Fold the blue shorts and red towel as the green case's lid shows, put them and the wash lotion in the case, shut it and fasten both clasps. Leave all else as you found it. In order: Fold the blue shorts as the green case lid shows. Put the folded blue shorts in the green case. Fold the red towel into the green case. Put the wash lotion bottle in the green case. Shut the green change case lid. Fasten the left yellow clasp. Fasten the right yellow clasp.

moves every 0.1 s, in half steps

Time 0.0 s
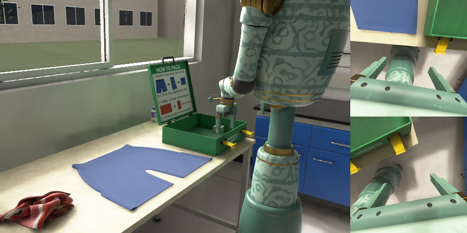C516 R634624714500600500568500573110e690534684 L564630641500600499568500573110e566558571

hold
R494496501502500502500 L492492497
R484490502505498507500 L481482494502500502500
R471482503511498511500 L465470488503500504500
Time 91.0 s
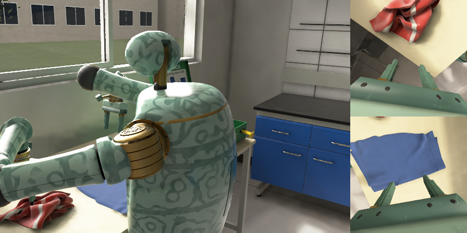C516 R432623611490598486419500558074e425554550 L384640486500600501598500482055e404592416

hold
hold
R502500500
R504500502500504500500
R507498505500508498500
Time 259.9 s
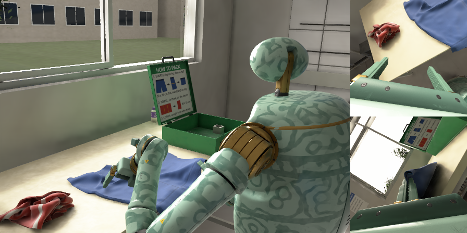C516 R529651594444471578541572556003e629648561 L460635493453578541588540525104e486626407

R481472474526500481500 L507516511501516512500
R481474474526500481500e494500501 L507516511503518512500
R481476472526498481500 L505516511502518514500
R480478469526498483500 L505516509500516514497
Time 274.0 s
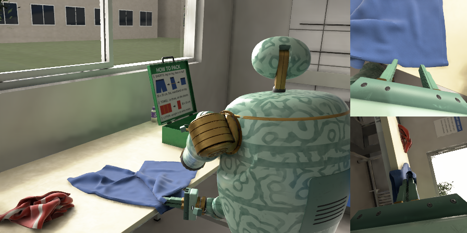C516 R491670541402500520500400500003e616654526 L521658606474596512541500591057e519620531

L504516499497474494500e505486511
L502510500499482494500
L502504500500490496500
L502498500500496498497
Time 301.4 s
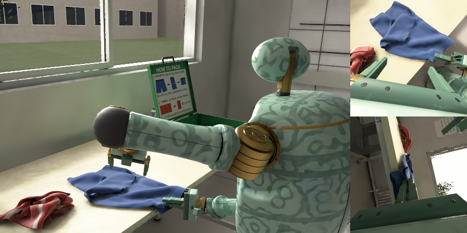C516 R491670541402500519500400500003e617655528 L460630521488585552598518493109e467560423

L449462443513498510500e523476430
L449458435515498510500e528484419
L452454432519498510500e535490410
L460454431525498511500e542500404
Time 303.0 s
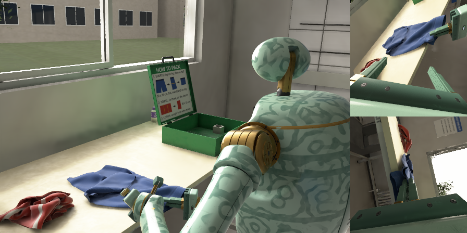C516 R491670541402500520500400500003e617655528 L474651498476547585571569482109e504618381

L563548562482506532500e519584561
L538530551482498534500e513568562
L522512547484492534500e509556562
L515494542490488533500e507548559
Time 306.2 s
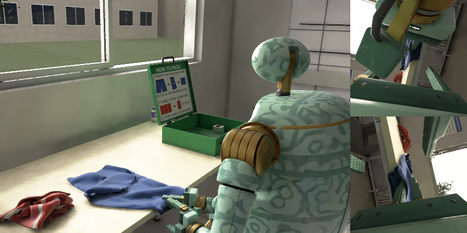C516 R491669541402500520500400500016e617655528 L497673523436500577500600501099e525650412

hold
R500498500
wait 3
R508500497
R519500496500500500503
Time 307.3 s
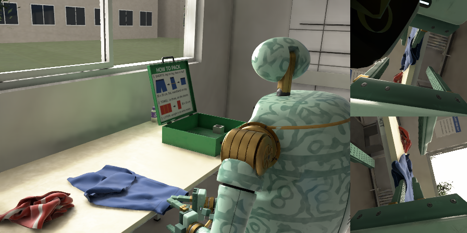C516 R500669539402500519500400500031e624654527 L497673523436500577500600500099e525650412

R541500495500502500500
R538500501500504502526
R539504507500508502500
R539504511500510500523
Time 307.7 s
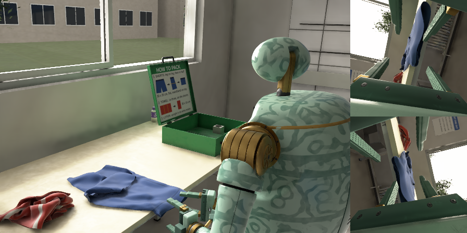C516 R509670540403500523500400500072e632653526 L497673523436500577500600500099e525650412

R536504517500508500500
R532504520502506500520
R527506527
R524504531500502500510
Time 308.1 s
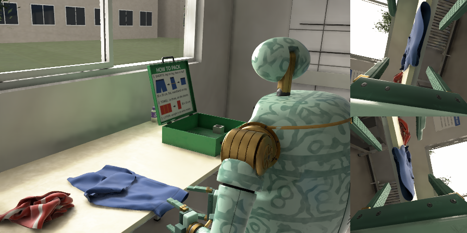C516 R514671544404500527500400499100e638651528 L497673523436500577500600500099e525650412

R519502526
R514502518
R507500509
hold
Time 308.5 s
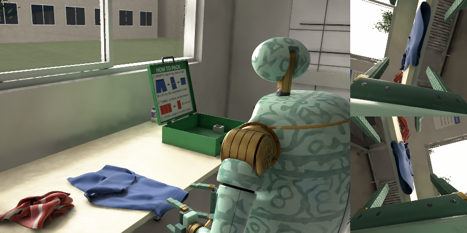C516 R518671548404500527500400500110e640651531 L497673523436500577500600500099e525650412

R500500500
hold
R500500502
R501502508500504500500 L499502506
R502506518500508500492 L498504514500500500497
R503508529500512500500 L497504522
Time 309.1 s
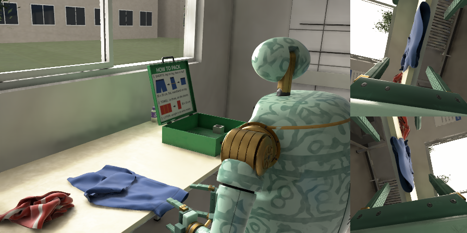C516 R518672551405500531500400500102e640651530 L497673525436500577500600501096e525650414

R502510536500516500494 L497506528498502500495e493506527
R496510536500516500500 L494506532e490504529
R486508531500512500496 L488504529500500500497e492504529
R476504527 L485502526
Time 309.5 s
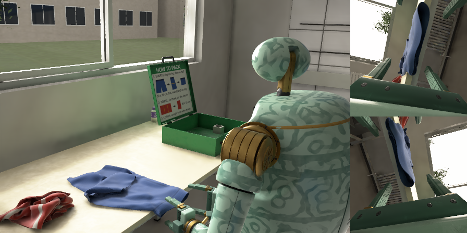C516 R516674558408500540500400500093e636652528 L495674531437500577500600500090e524651420

R469502522500502500495 L481500526500500500497
R467502520 L481500526
R468502518500500500497 L481500526
R472500513 L485500520
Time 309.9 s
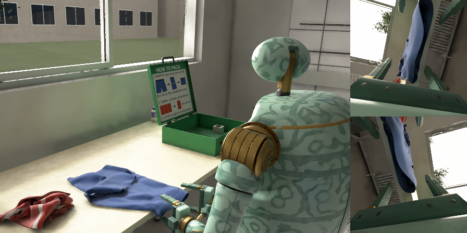C516 R510674562408500540500400500085e629654529 L491675536437500577500600500087e522652425

R481500510 L490500515
R491500505 L495500507
hold
hold
hold
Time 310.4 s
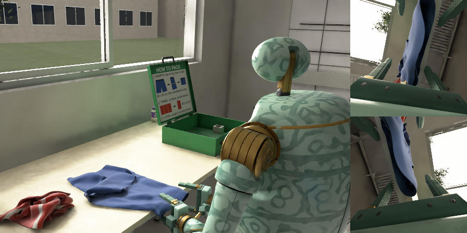C516 R507675563408500540500400500085e626654530 L490675538437500578500600500087e521652427

hold
R500500500500500500480 L500500498500500500478
hold
hold
L502498500
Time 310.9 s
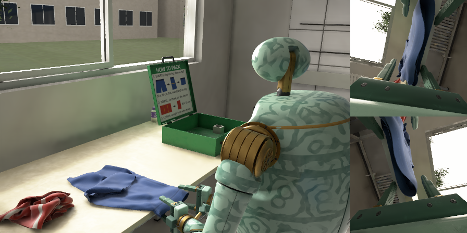C516 R507675563408500540500400500065e626654530 L490675538437500578500600500065e521652427

R500498500500500500483 L502498500500500500483
hold
L500500500
R500500498500500500486 L500500500500500500486
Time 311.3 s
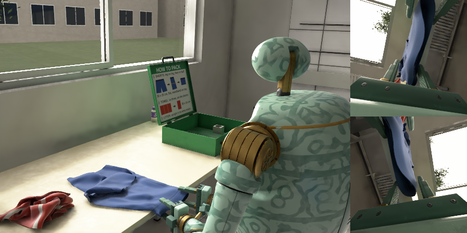C516 R507675563408500540500400500048e626654530 L490675538437500577500600500048e521652427

hold
hold
R502500500500500500490 L500498500500500500488
R502500500500500500490
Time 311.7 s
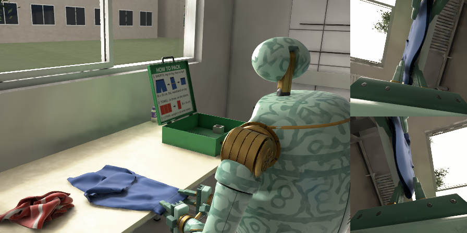C516 R507675563408500540500400500024e626654530 L490675538437500578500600500022e521652427

R500498500500500500497 L500500500
hold
hold
hold
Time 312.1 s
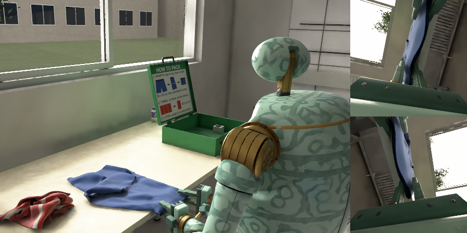C516 R507675563408500540500400500021e626654530 L490675538437500577500600500022e521652427

R500500500500500500490 L500498500500500500490
hold
hold
hold
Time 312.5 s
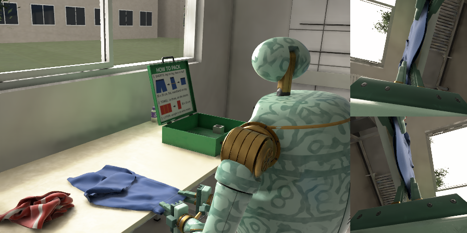C516 R507675563408500540500400500011e626654530 L490674538437500577500600500012e521652427

R502500500500500500494 L500500500500500500494
R502500500500500500494 L500500500500500500494
hold
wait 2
R500500500500500500490
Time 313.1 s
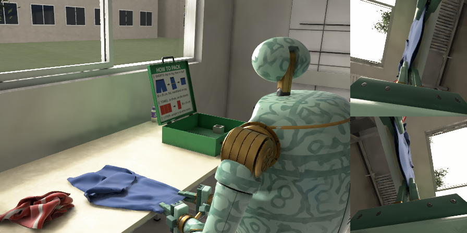C516 R507674563408500540500400500006e626654530 L490675538437500577500600500006e521652427

hold
hold
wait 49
Re498500482
Re495500471
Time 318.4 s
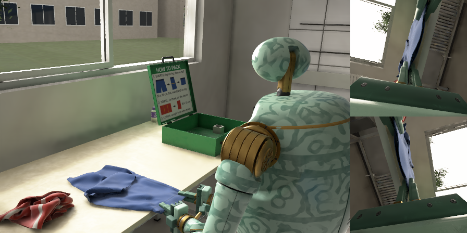C516 R507674563408500540500400500005e626654529 L490675538437500577500600500006e521652427

Re495498473
R502494500 L500492498
R504482500 L500480498
R503472508500496500500 L501472504500496500500
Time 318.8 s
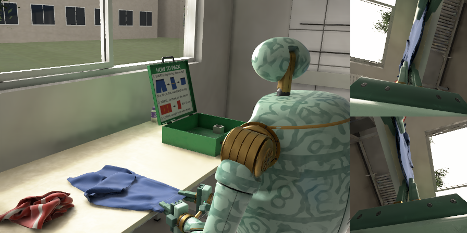C516 R507673563408500540500400500005e626654524 L490673538437500578500600500006e521652426

R499468522500492500500 L504468515500490500500
R500470536500486500500 L509468527500484500500
R499474544500482500500 L514472536500478500500
R497474542498482498500 L512472534498482498500
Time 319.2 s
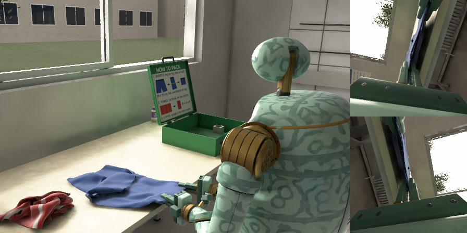C516 R507667570405501531500400500005e628654534 L491667543429500570500600500006e528654433

R494470535495488493500 L503466529495488491500
R491462527494492487500 L493460521492494485500
R489458521492496483500e463508455 L490456517490498481500e503500523
R492456519490500481500e450508446 L492454517491500479500
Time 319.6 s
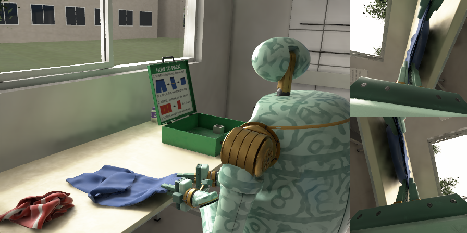C516 R505660576403510524491401505005e625655534 L491659548426511566510599495006e532655440

R492456519491502479500e443504453 L492454519491500479500
R492458519491502479500e439502470 L490454519490500481500
R492458519490500481500e444502495 L490454517490500481500
R490458515490502481500e448502514 L486454514490504483500
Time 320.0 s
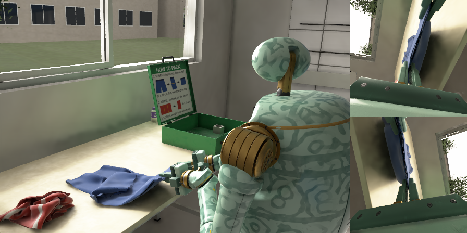C516 R503652580406524524478403511005e613655528 L489651552428525565523597488006e532654448

R487454510492506483500e449500520 L481454510492506485500
R483452506492508485500e447496520 L475454507492508487500
R483452504492508485500e445494521 L473454507491508489500
R483450504494510485500e444492525 L475452507493508489500
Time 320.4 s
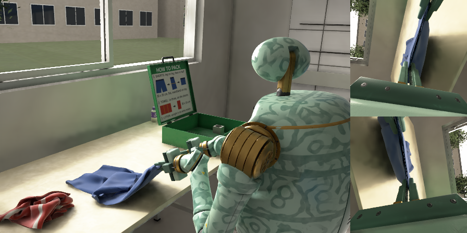C516 R500641582411538526467408520005e602655533 L484640555436538566534592480006e529652455

R483452504494510487500e442490529 L475452507494510487500
R484450502492510487500e438486531 L475452505494510487500
R483452504492510487500e431480522 L475454507493508489500
R485458504494508487500e434478512 L477458505493506491500
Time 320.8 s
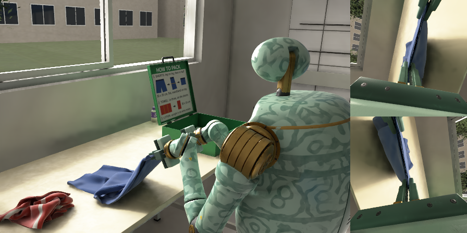C516 R496630583417547530460413528005e589652538 L479630557444547569540587473006e524648464

R490466503495506489500e448480510 L483468504495506491500
R494478501497504494500e471488509 L490480501
L496490498498500498500
hold
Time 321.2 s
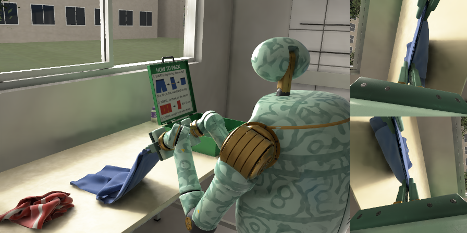C516 R494625583421552531456416531005e581649540 L476625557449551569543585469006e522645469

hold
L500500498
R502496498 L500496498
R502488498e510492513 L500488498e498488498
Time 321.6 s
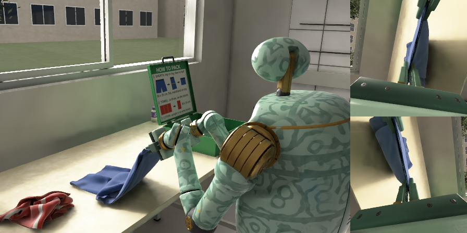C516 R494625583421552531456416531005e581649540 L476625557449551569543585469006e522645469

R502476498e517478524 L500474498e497474496
R504464499e519464528 L502462498e497462494
R504454499e515458526 L502454496e499456496
R502446500502500500500e509452525 L502446498e498452500
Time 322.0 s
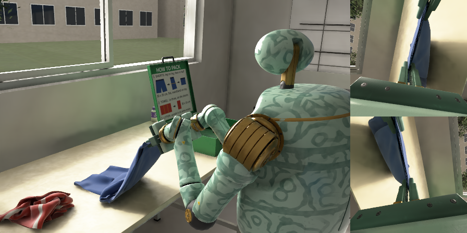C516 R495618583421552531457415531005e584642545 L476617557449551569543585469006e522638469

R500450500e509452521 L500448498e498452498
R500456500500500500500e512454518 L500456498e499454494
R502460498e514454516 L500458498e499456492
R502460498e512454516 L500458498e499454494
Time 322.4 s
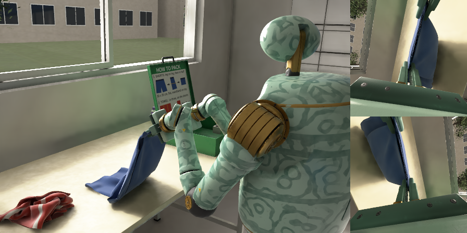C516 R494607583421552532457415531005e586632549 L476607557448551569543585469006e521627468

R502458500e510454513 L500456498e499454494
R500458500e510454513 L500456498e499454496
R500458500e510454515 L500454498e499454496
R502460500e510454513 L500458498e499456494
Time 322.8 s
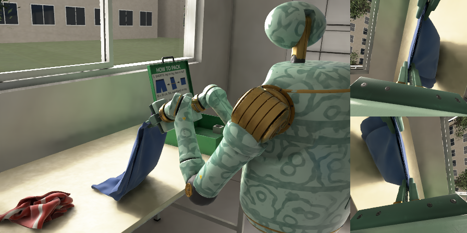C516 R494599583421552532457415531005e588621552 L476599557449551569543585469006e521617467

R502460500e511454511 L500460500e499456494
R502462500e510454513 L500460498e499456494
R502458500e510454515 L500456498e499456496
R502460498e510454513 L500458498e499456496
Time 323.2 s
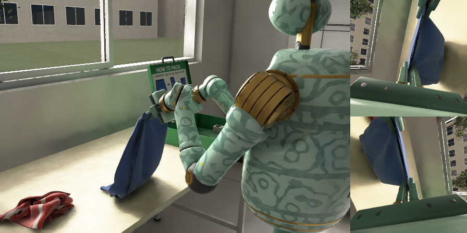C516 R494589583421552532457415531005e589611555 L476590557449551569543585469006e521608467

R500460500e510452515 L500458498e499456496
R500462500e512452516 L500458498e499456494
R502462500e514452518 L500460498e497456494
R502468498e516454518 L500464498e497458492
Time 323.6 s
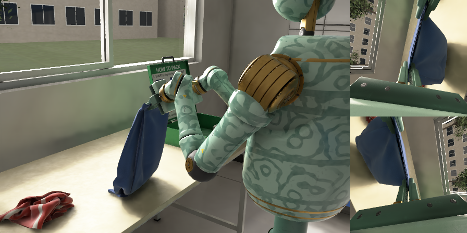C516 R494581583421552532457415531005e592601558 L476581557448551569543585469006e520598465

R502478498e518460520 L500474498e497464490
R502490500e514474520 L500486498e497480492
Re508490515
hold
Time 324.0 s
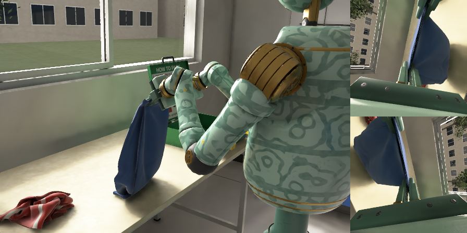C516 R494578583421552532457415531005e594595562 L476578557449551569543585469006e520593464

hold
L500496498
hold
hold
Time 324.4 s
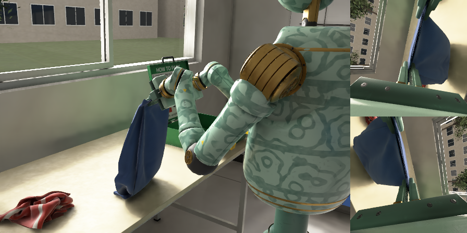C516 R494578583421552532457415531005e594595562 L476578557449551569543585469006e520593464

hold
hold
hold
hold
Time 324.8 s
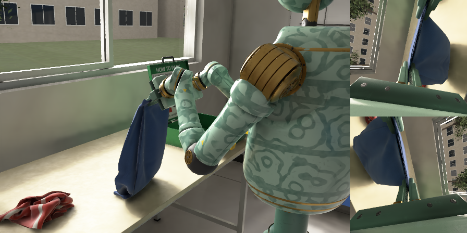C516 R494578583421552532457415531005e594595562 L476578557449551569543585469006e520593464

hold
hold
hold
hold
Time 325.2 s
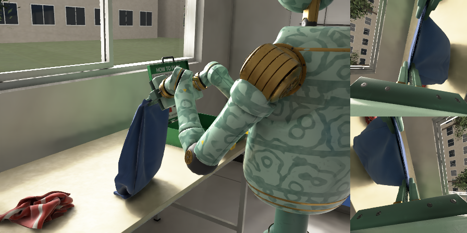C516 R494578583421552532457415531005e594595562 L476578557449551569543585469006e520593464

hold
hold
R500486498 L500482498
R500468498 L500464498
R502446498 L500442498
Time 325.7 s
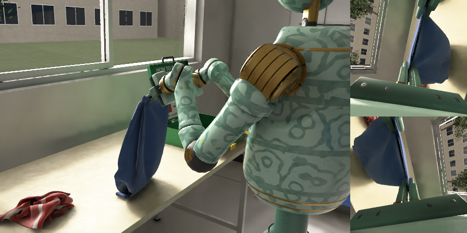C516 R494573583421552532457415531005e592594562 L476573557449551569543585469006e519592466

R502434498 L502430498
R500426500 L502424498
R500424500 L502424498
R500424500 L502424498e478460536
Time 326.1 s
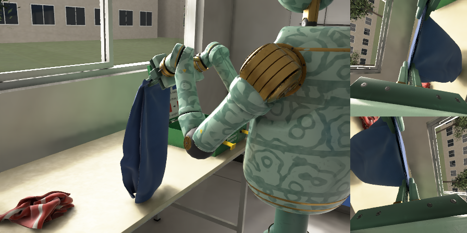C516 R494558583420552531457415531005e583589564 L476558557449551569543585469006e519586475

R500426498 L502424498e457454523
R500426498 L500424498e459450523
R500424498 L502424498e465448526
R500424500 L502424500e469446526
